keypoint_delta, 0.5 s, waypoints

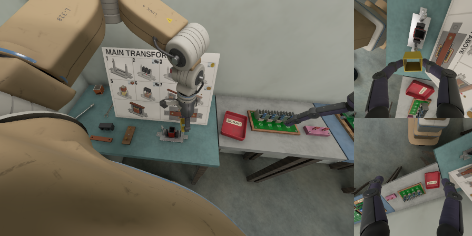R 338 271 137, 0 100 0, -83 0 55, 126, tips 0 -74 146, 0 74 147. L 31 452 295, 1 100 0, -14 0 99, 35, tips 0 26 146, 0 -26 147. Base. Head 34 55. Camera 1497, 0 82 58, 100 0 0

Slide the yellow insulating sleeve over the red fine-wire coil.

R498500500500500500500500500 L443522514510500486486500514t500492498i500512497 B500500500 E500500
